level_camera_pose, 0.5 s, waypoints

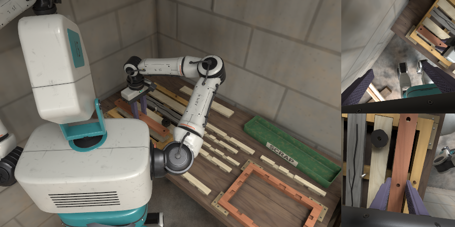R -142 782 812, 1 100 0, -66 1 -75, 36. L -392 493 790, 0 100 0, 100 0 4, 128. Base. Camera 858, -1 69 73, 100 1 0
R464696453501600500434501425036 L402623448500600500600500504128 B500500500

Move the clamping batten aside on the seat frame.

R465702453500600500433500426052
